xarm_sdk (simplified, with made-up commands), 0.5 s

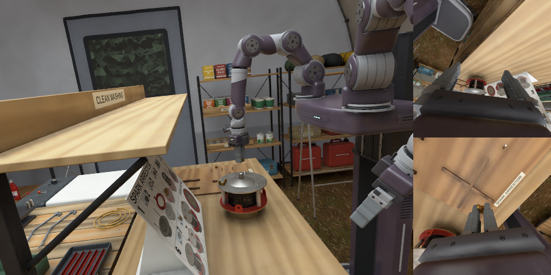R 387 -179 892, 0 0 -100, -73 -68 0, 13. L 212 437 968, 24 -43 -87, 86 50 -1, 94. Base. Camera 554 886 1271, -2 -97 -23, -99 5 -10
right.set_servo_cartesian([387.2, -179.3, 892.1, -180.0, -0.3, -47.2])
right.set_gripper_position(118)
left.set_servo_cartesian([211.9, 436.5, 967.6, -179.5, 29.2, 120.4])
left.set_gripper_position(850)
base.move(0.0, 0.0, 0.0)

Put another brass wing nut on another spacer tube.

right.set_servo_cartesian([390.4, -57.7, 932.6, -180.0, -0.1, -6.9])
right.set_gripper_position(1)
left.set_servo_cartesian([212.0, 436.5, 967.7, -179.5, 29.2, 120.4])
base.move(0.1, -0.1, 0.0)
